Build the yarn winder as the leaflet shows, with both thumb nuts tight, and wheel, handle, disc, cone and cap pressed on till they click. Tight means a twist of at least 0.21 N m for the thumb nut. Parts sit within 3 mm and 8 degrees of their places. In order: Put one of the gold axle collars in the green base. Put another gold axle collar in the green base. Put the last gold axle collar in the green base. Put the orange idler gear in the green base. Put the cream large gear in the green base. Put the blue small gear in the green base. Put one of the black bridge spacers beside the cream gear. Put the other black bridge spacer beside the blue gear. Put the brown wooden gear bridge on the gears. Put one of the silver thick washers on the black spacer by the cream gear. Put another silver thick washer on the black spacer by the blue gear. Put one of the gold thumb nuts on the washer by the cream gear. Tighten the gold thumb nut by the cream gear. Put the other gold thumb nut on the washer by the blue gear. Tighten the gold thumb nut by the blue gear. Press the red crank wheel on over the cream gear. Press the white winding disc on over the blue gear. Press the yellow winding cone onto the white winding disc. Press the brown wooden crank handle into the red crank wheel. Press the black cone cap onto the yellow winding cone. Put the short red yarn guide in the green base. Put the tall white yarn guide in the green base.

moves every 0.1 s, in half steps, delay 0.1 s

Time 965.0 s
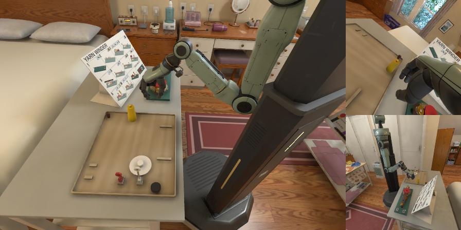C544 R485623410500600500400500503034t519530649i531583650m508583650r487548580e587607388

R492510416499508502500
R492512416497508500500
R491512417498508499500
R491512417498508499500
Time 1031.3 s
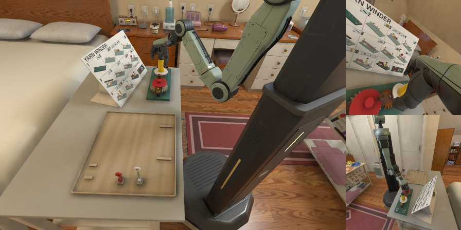C544 R488612478491599507427489568052t520509649i520608650m508552590r487548579e567605405

R483500398496488499500t500510500i500489500
R482502397496488499500t500510500i500489500
R483502398496488499500t500509500i500489500
R482502399496488499500t500509500i500489500
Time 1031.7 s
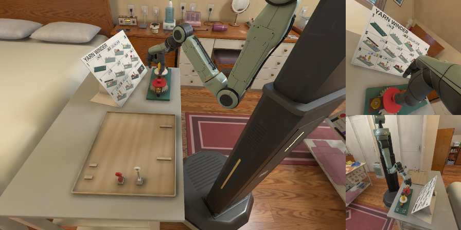C544 R485613455492600505422491561033t520521649i520594650m508552590r487548579e572607396

R482502399496488499500t500509500i500489500
R483502398496486499500t500499500i500497500m500500499
R483502398496486499500t500504499i500493499m500500497r500500498
R482502399496488499500t499500500i500497500m500501500r500500501
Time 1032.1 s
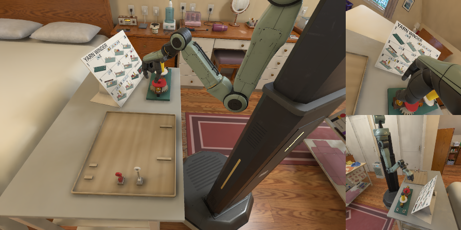C544 R481613432492600502416492554021t520528649i520585650m508552589r487548579e578607392

R482502399496488499500t500504500m500500501r500500501
R480504398496488499500t500501500i500498500r500500501
R482504397494488501500t501506499i501493499m500500498r500500498
R482504397494488501500t500499500i500499500m499500500r500500499
